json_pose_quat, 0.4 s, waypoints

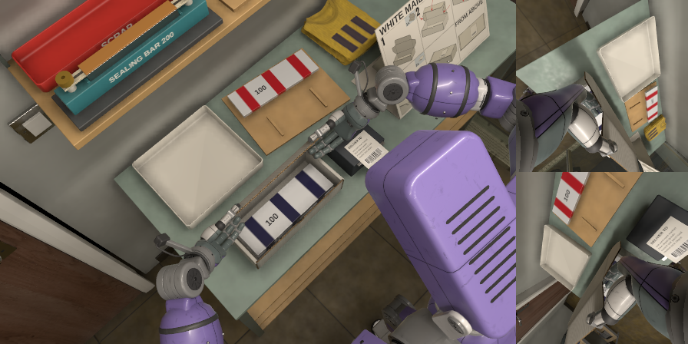R 508 -121 216, 15 98 -9, 19 -12 -97, 62, tips 17 8 125, 20 85 126, 4 85 125, -12 85 122. L 508 133 217, 15 -98 -9, -20 -12 97, 61, tips 17 -8 125, 20 -84 125, 4 -85 125, -12 -86 122. Base. Camera 184 260 1199, 34 -22 -92, -69 -72 -8
{"right": {"position": [0.508, -0.121, 0.216], "rotation": [0.662, -0.739, -0.020, -0.119], "gripper": 0.062, "thumb": [0.017, 0.008, 0.125], "index": [0.020, 0.085, 0.126], "middle": [0.004, 0.085, 0.125], "ring": [-0.012, 0.085, 0.122]}, "left": {"position": [0.508, 0.133, 0.217], "rotation": [0.662, 0.739, -0.024, 0.123], "gripper": 0.061, "thumb": [0.017, -0.008, 0.125], "index": [0.020, -0.084, 0.125], "middle": [0.004, -0.085, 0.125], "ring": [-0.012, -0.086, 0.122]}, "base": [0.000, 0.000, 0.000]}

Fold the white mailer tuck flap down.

{"right": {"position": [0.500, -0.121, 0.202], "rotation": [0.654, -0.708, -0.114, -0.241], "gripper": 0.060, "thumb": [0.013, 0.009, 0.124], "index": [0.022, 0.084, 0.125], "ring": [-0.012, 0.086, 0.122]}, "left": {"position": [0.500, 0.133, 0.203], "rotation": [0.653, 0.708, -0.119, 0.241], "thumb": [0.014, -0.009, 0.124], "index": [0.021, -0.084, 0.126], "ring": [-0.012, -0.085, 0.122]}}
